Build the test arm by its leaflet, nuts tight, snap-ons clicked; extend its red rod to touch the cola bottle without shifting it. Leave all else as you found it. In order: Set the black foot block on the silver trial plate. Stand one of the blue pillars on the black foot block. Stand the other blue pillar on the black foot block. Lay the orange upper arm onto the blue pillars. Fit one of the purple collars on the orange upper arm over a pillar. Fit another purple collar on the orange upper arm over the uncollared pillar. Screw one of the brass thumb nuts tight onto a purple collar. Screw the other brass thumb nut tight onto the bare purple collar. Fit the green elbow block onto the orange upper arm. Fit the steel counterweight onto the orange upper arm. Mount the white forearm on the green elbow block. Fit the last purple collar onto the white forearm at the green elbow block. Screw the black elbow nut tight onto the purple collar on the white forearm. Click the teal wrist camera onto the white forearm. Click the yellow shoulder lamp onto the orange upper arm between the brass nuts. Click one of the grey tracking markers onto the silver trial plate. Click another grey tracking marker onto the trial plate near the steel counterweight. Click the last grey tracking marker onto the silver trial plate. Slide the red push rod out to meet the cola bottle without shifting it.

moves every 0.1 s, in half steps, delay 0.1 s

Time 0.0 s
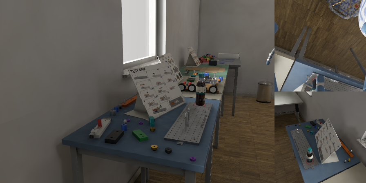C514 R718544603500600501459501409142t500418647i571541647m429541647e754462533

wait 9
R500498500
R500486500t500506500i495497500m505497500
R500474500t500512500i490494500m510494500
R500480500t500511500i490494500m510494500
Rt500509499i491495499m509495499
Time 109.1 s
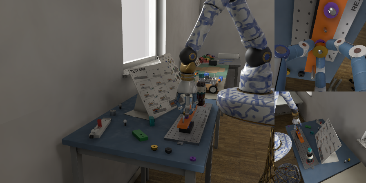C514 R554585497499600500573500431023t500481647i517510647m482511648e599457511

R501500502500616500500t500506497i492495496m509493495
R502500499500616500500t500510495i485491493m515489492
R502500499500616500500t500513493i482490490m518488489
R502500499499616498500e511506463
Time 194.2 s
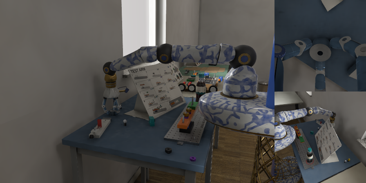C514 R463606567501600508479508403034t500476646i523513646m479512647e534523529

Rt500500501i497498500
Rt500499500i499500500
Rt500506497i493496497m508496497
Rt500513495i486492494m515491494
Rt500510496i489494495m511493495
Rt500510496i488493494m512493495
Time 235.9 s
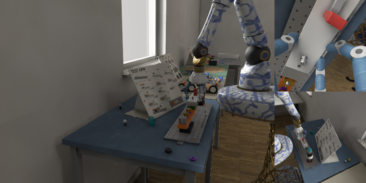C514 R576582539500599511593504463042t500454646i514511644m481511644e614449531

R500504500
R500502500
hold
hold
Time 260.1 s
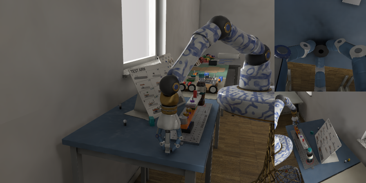C514 R529607454500600499574500433020t500483646i517510646m485508646e582495490

R520430540500494500500
R528420558500492500500
R534414569500490500500e539410546
R535414573502488499500
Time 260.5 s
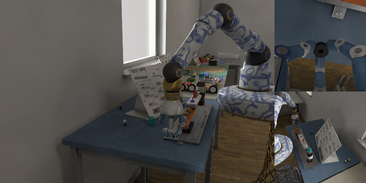C514 R534591464498600499578500437020t500483646i517510646m485508646e589475500

R540422580501488497500
R543432589501490497500m513495493
R545446597501492497500
R547462602504494499500
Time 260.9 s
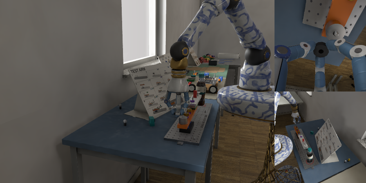C514 R543575482498600499582501443020t500483646i517510646m485509646e600459514

R548480606504496499500
R549494608501498497500e541468545
R550500610501498497500e537474542
R550502610e536476543
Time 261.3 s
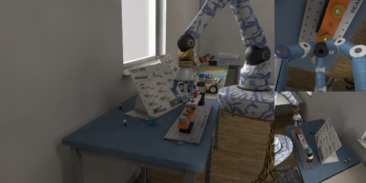C514 R552572502498600499584501446020t500483646i517510646m485509646e608452522

R551498607501498497500e539478542
R552492603e543480538
R546490586502498499500e541482528
R537490566
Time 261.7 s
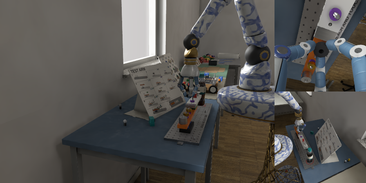C514 R564571526498600500585501447020t500483646i517510646m485509646e617447532

R522502539
R511514520
R503512508501498497500
R501504502
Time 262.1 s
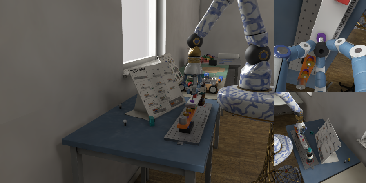C514 R569572536498600500585501448020t500483646i517510646m485509646e621446535

R500500500i486492493m512494495
hold
hold
R499502498503500501500
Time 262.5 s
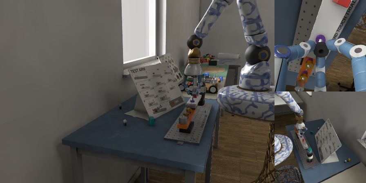C514 R569573536499600500586501448020t500483646i517510646m485509646e620446535

R499504496504500501500
R499504496504500501500
R499506498
R500506500
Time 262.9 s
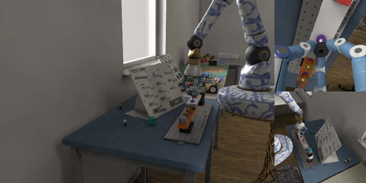C514 R569573535499600503586503448020t500483646i517510646m485509646e619446534

R500506500
R500508500
R500510500
R500512500
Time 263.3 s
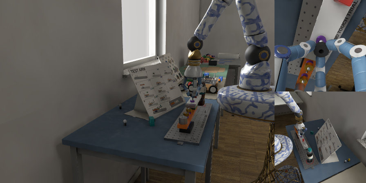C514 R569575535499600503586503448020t500483646i517510646m485509646e618447533

R500510500
R500508500t500506497i490495495m508496496
R500506500
R500506500
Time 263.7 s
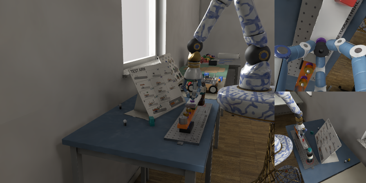C514 R569577535499600503586503448020t500483646i517510646m485509646e616448533

R500504500
R500502500
Rt500508496i487493494m510495495
Rt501509496i486493493m511494495
Rt501510495m512494494
R500500500500508500500t501511495i484491492m513493493
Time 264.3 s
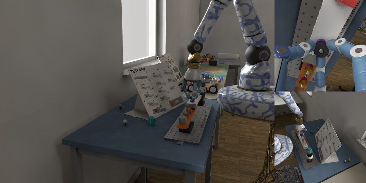C514 R569578535498600503586503448020t500483646i517510646m485509646e615448533

R500500500498550501500i483491491m514493493
R501500502496594501500
R501500502497612503500
R503498501498616501500
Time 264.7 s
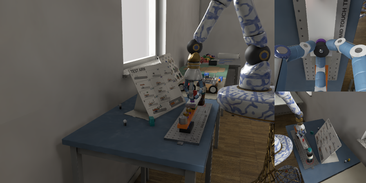C514 R569578536499600501552502414020t500483646i517510646m486509646e615448532

R503498501498616501500
R502498499498616501500
R502498499498616501500e501502477
R502498499498616501500
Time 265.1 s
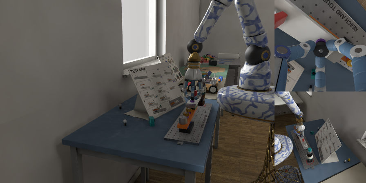C514 R569578536499600500456500410020t500483646i517510646m485509646e615448528

R501498497500616500500
R501498497500616500500
R499498496500616500500
R499498496498616501500e499506471
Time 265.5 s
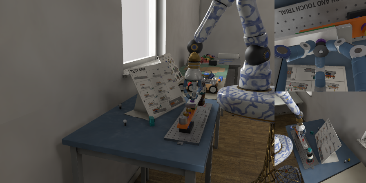C514 R570578536499600500406499467020t500483646i516510646m484509646e615449524

R499498496498616501500t501512494m516494492
R499498496500616500500
R497498499500616500500
R497498499500616500500
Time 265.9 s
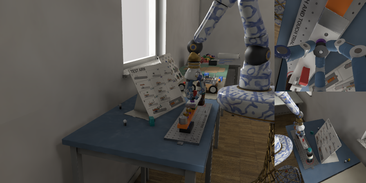C514 R570578535500600499415500553020t500483646i516510646m484509646e615450518

R496498499501616502500e499512460
R496498499501616502500
R496498499501616502500
R496498501500616500500
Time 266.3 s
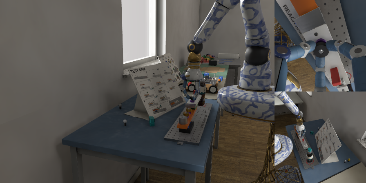C514 R570579535500600499487501599020t500483646i516510646m484509646e614453510

R496498501500616500500e495524449
R496498501501616502500
R496498501501616502500
R497498503500616500500
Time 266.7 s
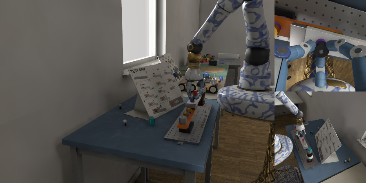C514 R570579535500600499577500564020t500483646i516510646m485509646e613459497

R499498503500616500500e494538445
R499498503500614500500
R499500503500602500500
R501498502500584500500
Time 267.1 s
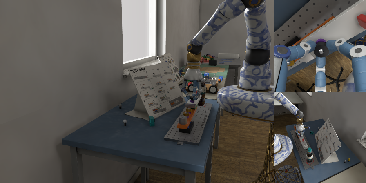C514 R570579535500600499600499494020t500484646i517510646m485510646e612465488

R501498502500550500500
hold
R501498502500502500500
hold
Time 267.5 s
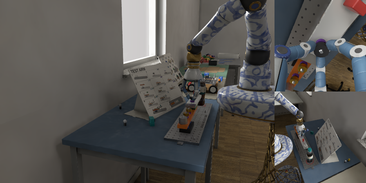C514 R570579535500600499593499463020t500484646i517510646m485510646e611469484

Rt501508497i487493494m512494494
R501498502500496500500t500503499i496498498m504498498
R501498502500484500500t500499500i501500500m499500500
R501498502500446500500i501501500m499501500
R500500500500408500500t500498500i502500500m499501500e506474530
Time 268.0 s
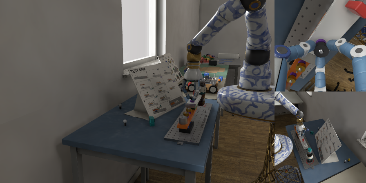C514 R570579535500600499597499474023t500482646i518511646m483510647e611468485

R500500500500390500500t500498500i502501500m500502500
R500498500502388499500t500497500i502501500m500502500
R500498500500388500500i501500500
R500500500500386500500i500500499m500501499
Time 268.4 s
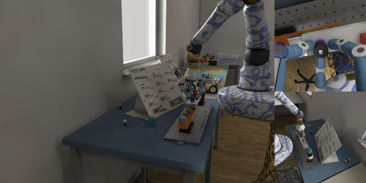C514 R570579535501600499585500553028t500480646i520512646m481512647e613462493

R500500500501386502500i499499500
R501498497500388500500m499500500e507476544
R502498499500388500500
R500500500500386500500
